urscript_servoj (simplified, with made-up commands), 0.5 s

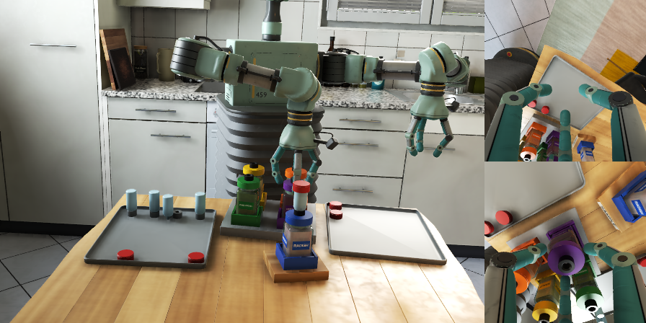R joints 98 16 -104 92 -111 94 -61, 486 -35 141, 0 -1 -100, 28 -96 1, 67, tips 0 -41 147, 36 20 147, -36 21 147. L joints 92 59 -82 107 -129 124 50, 442 334 209, 0 0 -100, 71 71 0, 49, tips 0 33 147, 28 -16 147, -28 -16 146. Torso joints 328. Base. Camera 1587 -380 525, -94 18 -28, 18 98 4
right: servoj([1.7045, 0.2777, -1.8149, 1.5992, -1.9289, 1.6366, -1.0569])
right: rq_move(136)
right: set_thumb([0.000, -0.041, 0.147])
right: set_index([0.036, 0.020, 0.147])
right: set_middle([-0.036, 0.021, 0.147])
left: servoj([1.5988, 1.0370, -1.4263, 1.8683, -2.2505, 2.1568, 0.8761])
left: rq_move(167)
left: set_thumb([0.000, 0.033, 0.147])
left: set_index([0.028, -0.016, 0.147])
left: set_middle([-0.028, -0.016, 0.146])
set_torso([0.328])
set_base([0.000, 0.000, 0.0000])

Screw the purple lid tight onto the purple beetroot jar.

right: servoj([1.7045, 0.2792, -1.8154, 1.6036, -1.9312, 1.6358, -1.0780])
right: rq_move(153)
right: set_thumb([0.000, -0.036, 0.147])
right: set_index([0.031, 0.018, 0.147])
right: set_middle([-0.031, 0.018, 0.147])
left: set_middle([-0.029, -0.016, 0.146])
set_base([0.000, 0.000, 0.0001])
